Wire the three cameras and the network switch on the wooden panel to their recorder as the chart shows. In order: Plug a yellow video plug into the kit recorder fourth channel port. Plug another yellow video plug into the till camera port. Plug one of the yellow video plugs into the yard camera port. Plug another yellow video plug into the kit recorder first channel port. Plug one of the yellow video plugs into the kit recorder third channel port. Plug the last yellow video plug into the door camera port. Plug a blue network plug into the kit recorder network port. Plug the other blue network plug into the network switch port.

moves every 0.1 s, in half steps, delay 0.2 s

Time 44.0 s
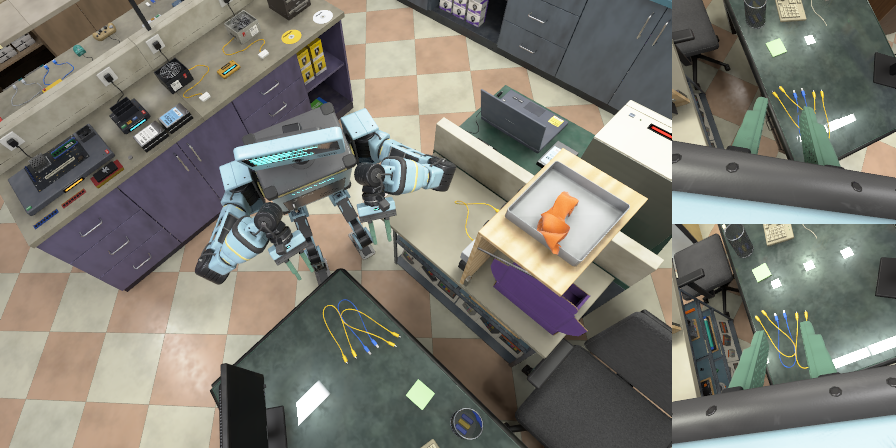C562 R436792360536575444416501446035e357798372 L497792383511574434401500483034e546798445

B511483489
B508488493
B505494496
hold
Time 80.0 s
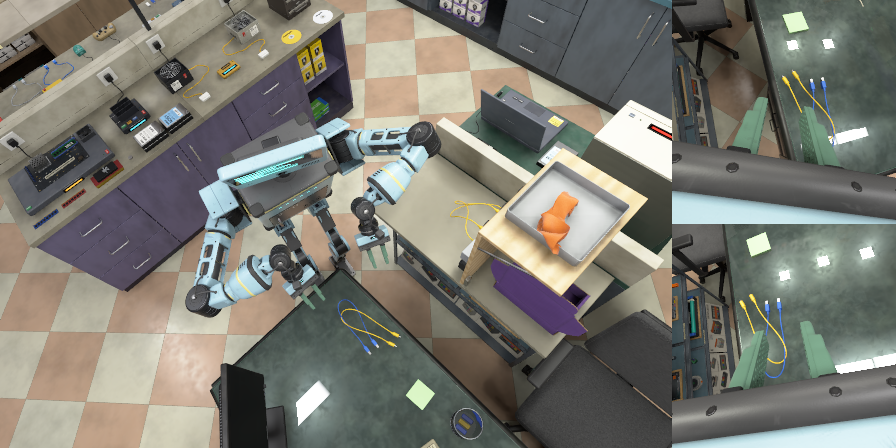C562 R438838350544575450425500434035e347817350 L494838383522574436405500468034e537781472

hold
hold
hold
hold
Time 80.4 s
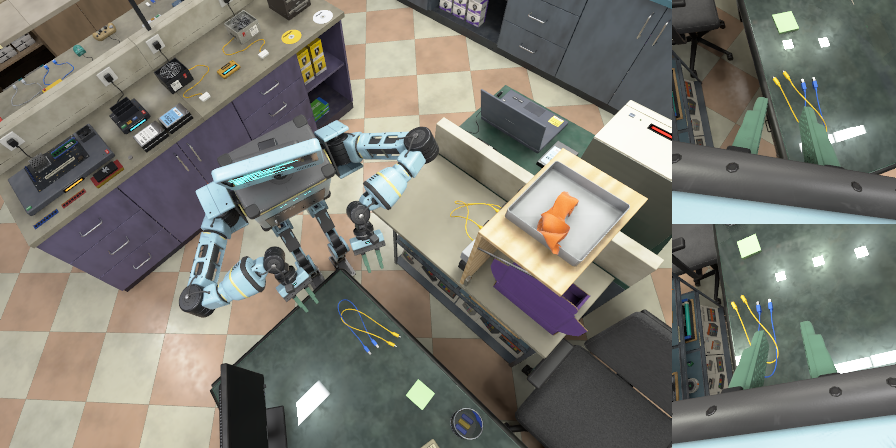C562 R434838349543575449424500435035e341817350 L491838380520574436405500470034e535781466

hold
hold
hold
R512506496500498500500
R528516492500494500500
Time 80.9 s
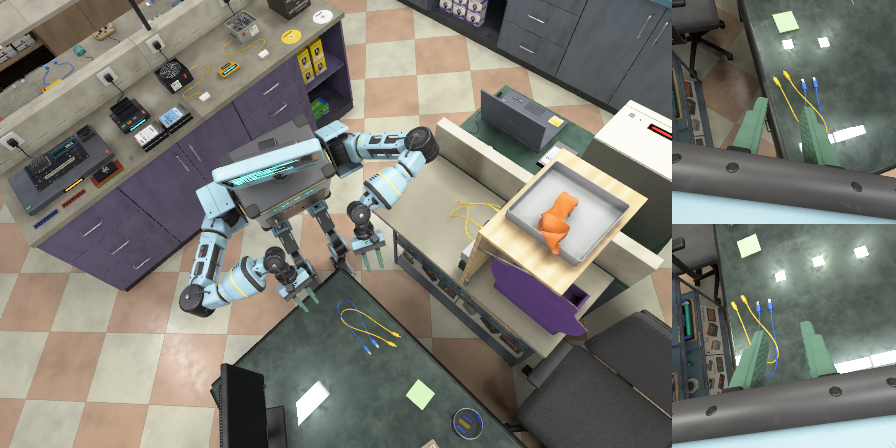C562 R434838349543575449424500435035e341817350 L491838380520574436405500470034e535781466

R548528489500490500500
R566536485500486500500
R580544481500484500500
R588550479500482498500
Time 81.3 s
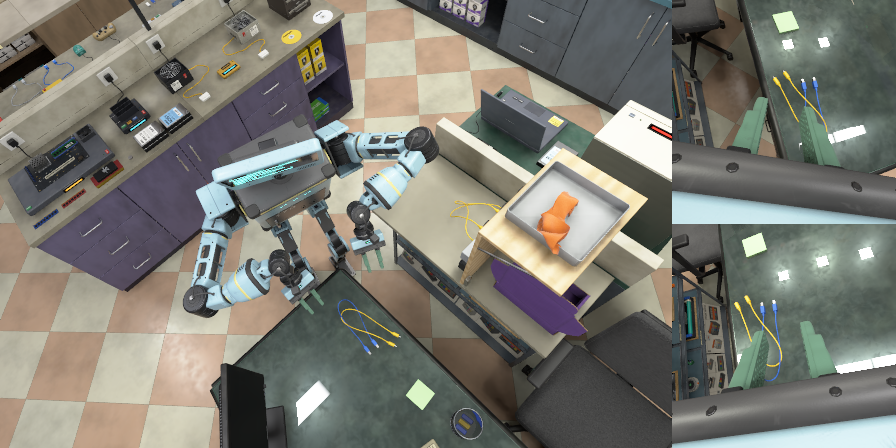C562 R440841347545575451427500432035e345819349 L491838380520574436405500470034e535781466

R588558479498482498500
R582564479498482500500e550528507
R574572481500484500500e548528509
R570576483500486498500e544534513
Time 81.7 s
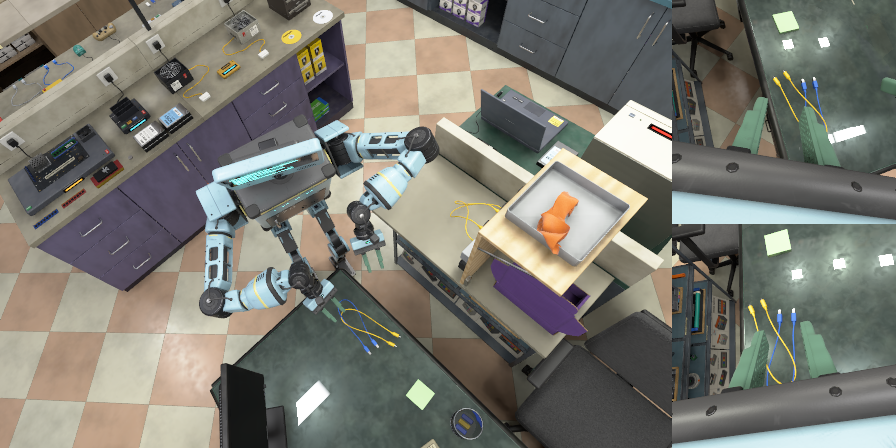C562 R458851343551575457436500423035e356825350 L491838380520574436405500470034e535781466

R566582485500486498500e546540515
R566582485498486498500e548538519
R564586487498486500500e550538521
R560582487500486500500e552534525
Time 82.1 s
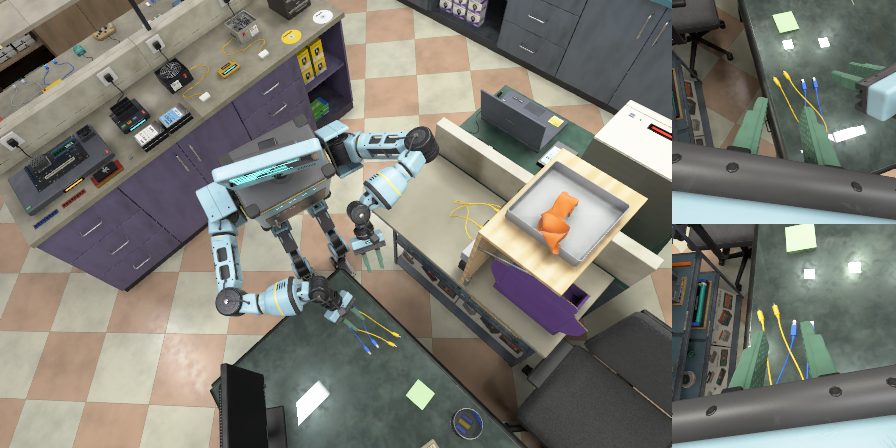C562 R474868339555575463445500417035e367832352 L491838380520574436405500470034e535781466

R550584489500490500500e546536527
R540578491500492498500e540532525
R524574494e528532522
R514560494e520526518
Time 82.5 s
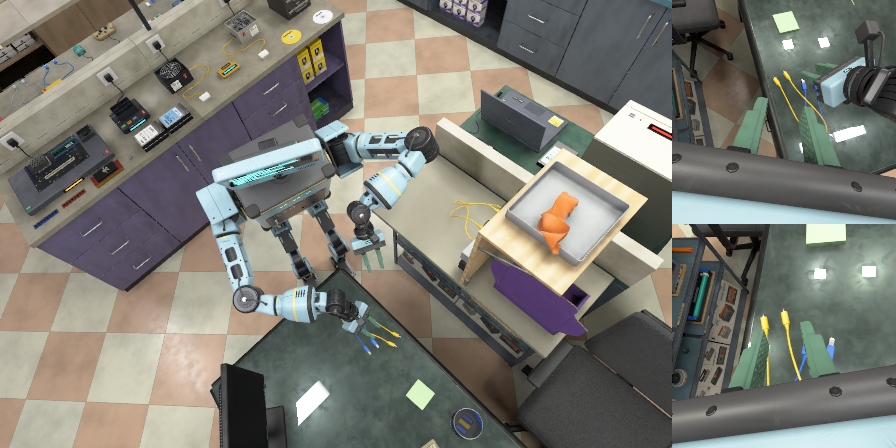C562 R487886335558575469453500412035e378840358 L491838380520574436405500470034e535781466

R506544498
R502530498
R502514498
hold
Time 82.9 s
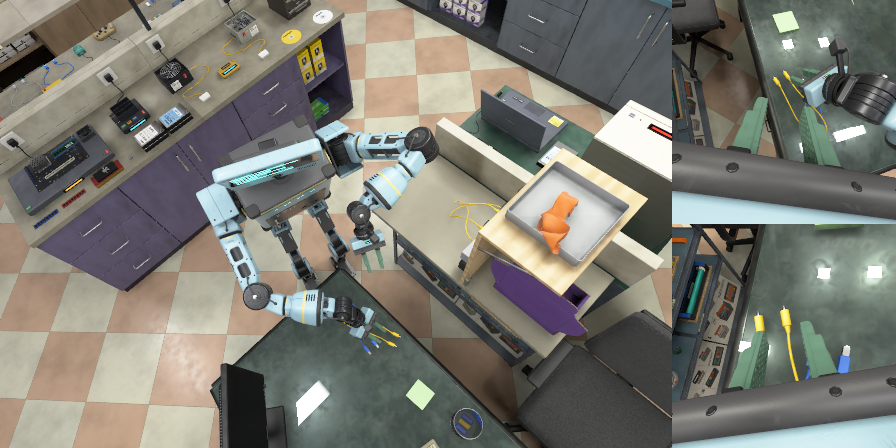C562 R491899334559575470455500411035e383846362 L491838380520574436405500470034e535781466

hold
hold
R504506496
R512512494498498500500
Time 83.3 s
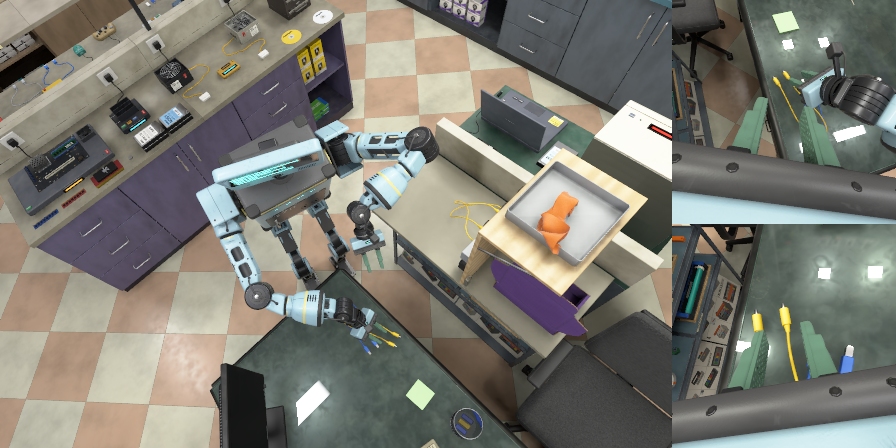C562 R492901334560574470455500411035e384847362 L491838380520574436405500470034e535781466

R520522492
R526530488
R526534488
R522532490
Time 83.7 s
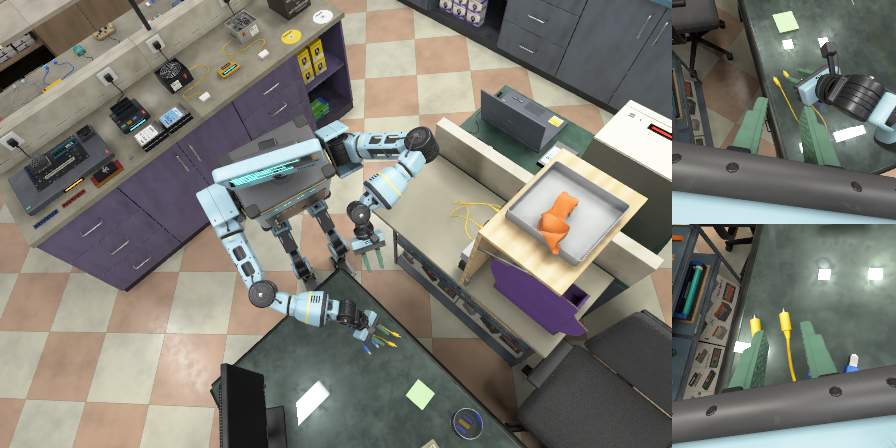C562 R495904332560574470455500410035e387847364 L491838380520574436405500470034e535781466

R512528494
R504524498
R500518498
R500512500
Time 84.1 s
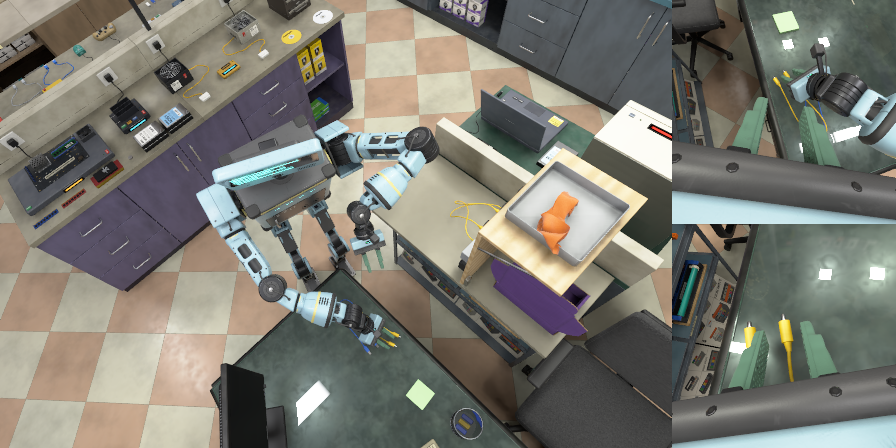C562 R499911331560574470455500410035e395849370 L491838380520574436405500470034e535781466

hold
hold
R500500500500500500465
hold
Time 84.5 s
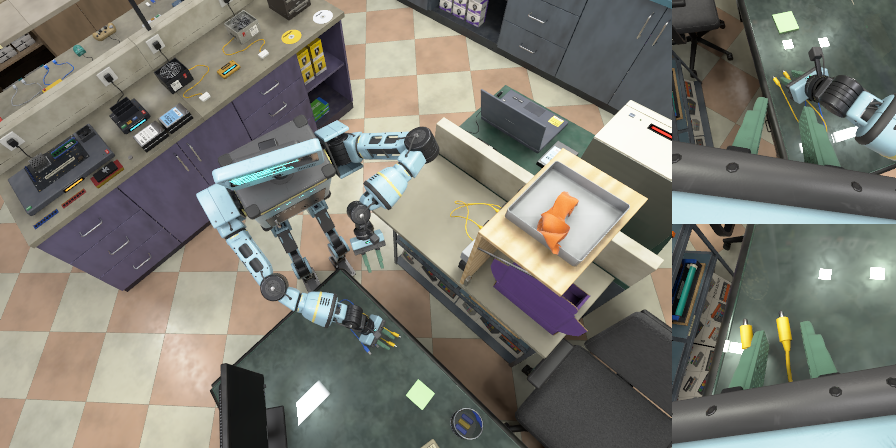C562 R499913330560574470455500410035e396851371 L491838380520574436405500470034e535781466

hold
hold
hold
hold
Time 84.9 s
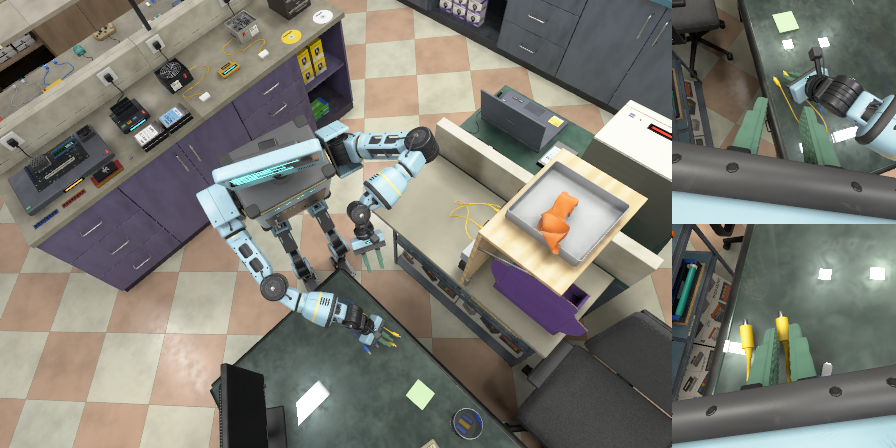C562 R499913330560574470455500410012e396851371 L491838380520574436405500470034e535781466

R500490498
R498480496500502500500
R492468490500506500500
R484462482500510500500
R471464464500518500500
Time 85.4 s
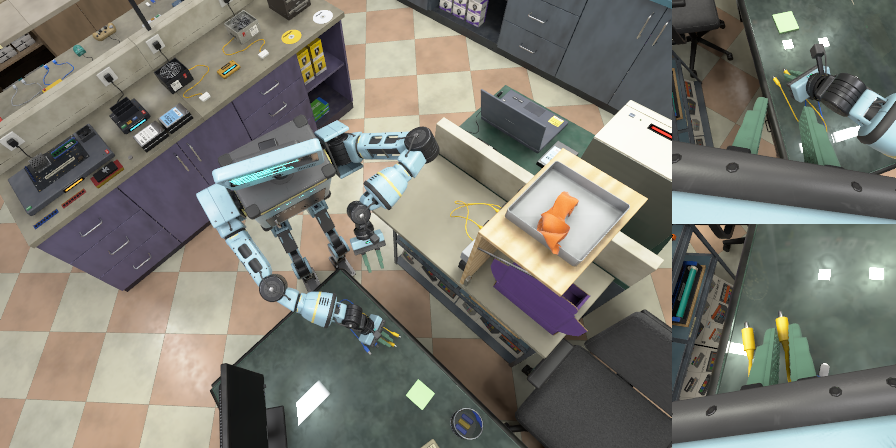C562 R498910330560574469454500411012e395850370 L491838380520574436405500470034e535781466

R457476451500528500500e472484476
R445488445500534500500
R437498443500536500500
R431510445500536500500
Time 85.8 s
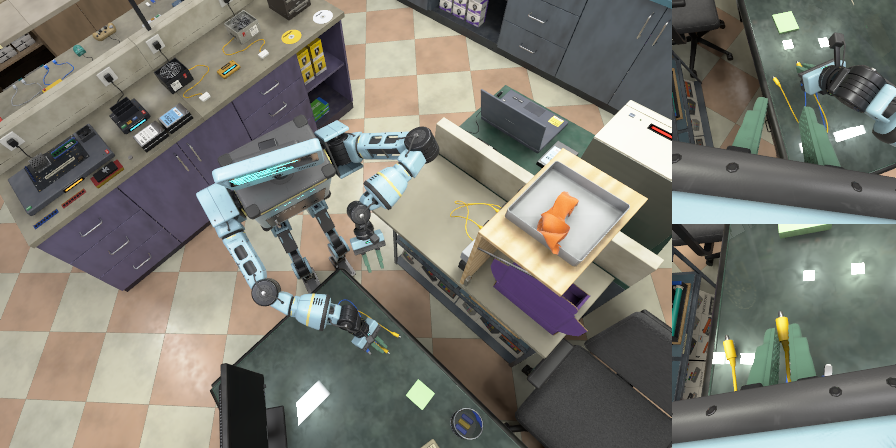C562 R491904322554574460440500420012e390847365 L491838380520574436405500470034e535781466

R431516449500536500500
R441522459500532502500
R450526467500526502500
R468526480500516500500e494506502
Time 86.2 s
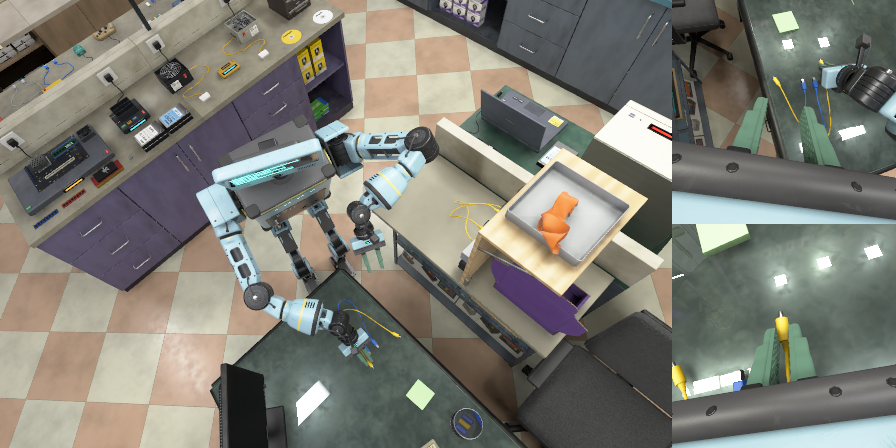C562 R476906310541574447421500439012e383848363 L491838380520574436405500470034e535781466

R482528490500508500500
R492522496
R496516500500502500523
hold
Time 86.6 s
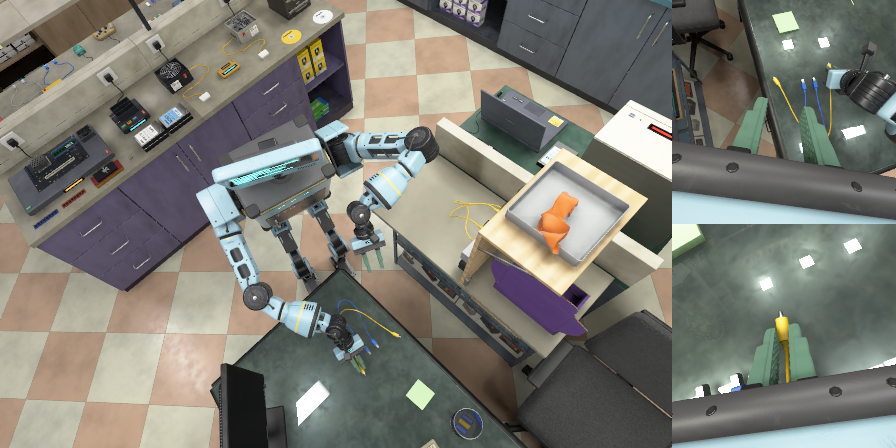C562 R470912306535574443415500448012e381850363 L491838380520574436405500470034e535781466

R500502500500500500500
hold
R500498502
R502490502
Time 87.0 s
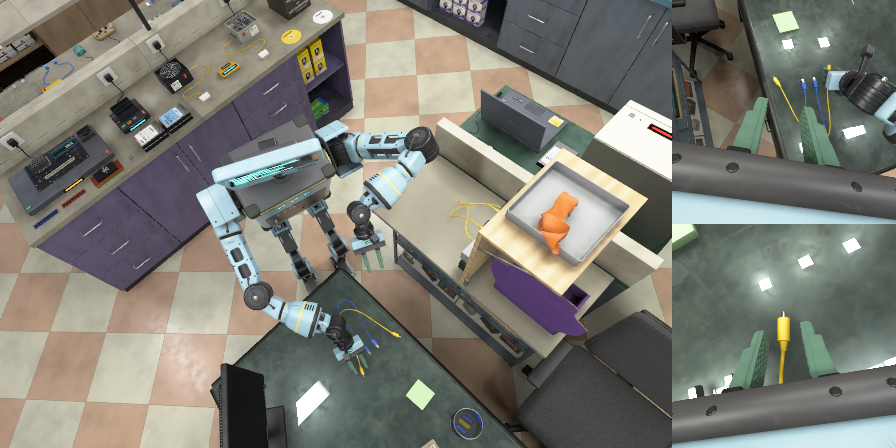C562 R470913306535574442414500448035e381851364 L491838380520574436405500470034e535781466

R500482500
R500470502
R500460508500498500500
R500460520500496500500
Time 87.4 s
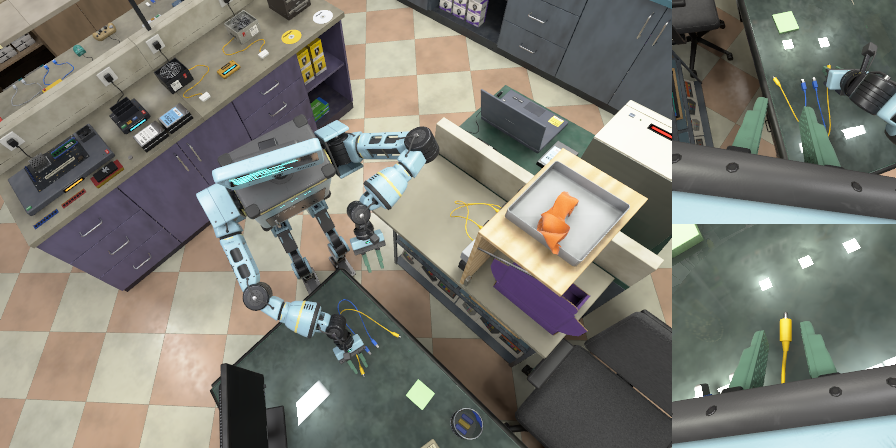C562 R470911306535574443415500448035e381851363 L491838380520574436405500470034e535781466

R499470534500496500500
R499480546500494500500e476494490
R499488558500492500500
R497492560500492500500
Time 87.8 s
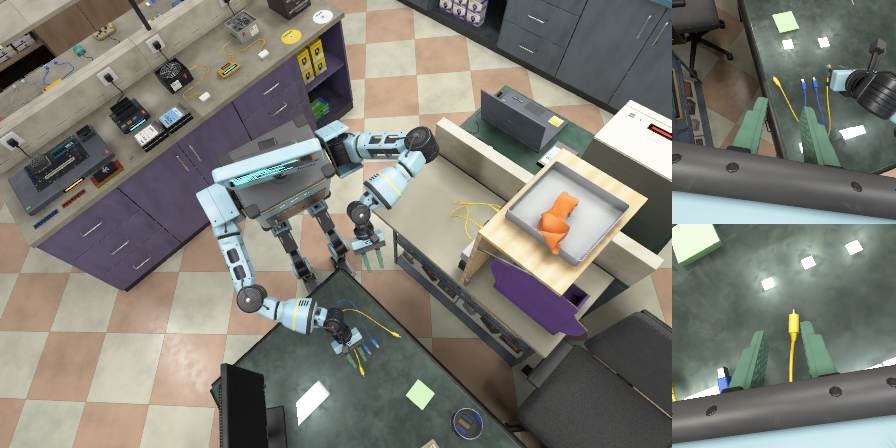C562 R470903312536574443416500446035e376849361 L491838380520574436405500470034e535781466

R497494562502492500500
R497494558502492500500
R499494552500492500500
R499496536500494500500e494498498
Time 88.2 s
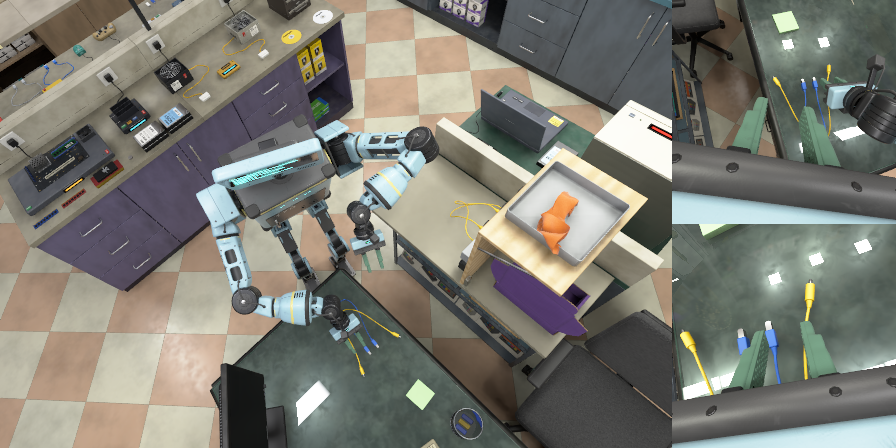C562 R469901325540574446420500441035e371849359 L491838380520574436405500470034e535781466

R500498522
R502498510
hold
R500500500
